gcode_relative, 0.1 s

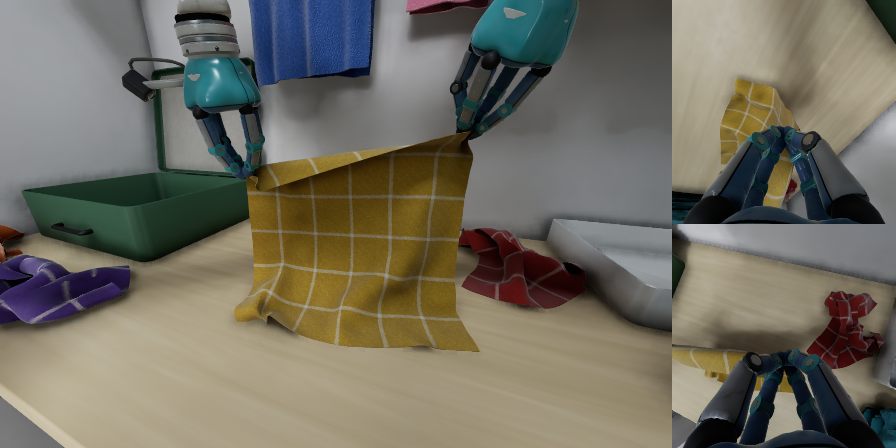R 513 -140 1048, 50 13 -85, -59 -67 -45, 0, tips 0 -5 122, 5 0 123, 0 7 126, -6 0 127. L 501 158 992, 20 -5 -98, 50 87 5, 0, tips 0 5 125, 5 0 124, 0 -5 122, -8 0 124. Base. Head 4 20. Camera 170 6 1035, 94 7 -34, 7 -100 0

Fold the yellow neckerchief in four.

T1 G91 G1 X2.6 Y0.3 Z-1.8 A0.0 B-0.2 C-0.1 S0.0
T2 G91 G1 X2.5 Y0.3 Z-1.6 A0.0 B-0.2 C0.2 S0.0
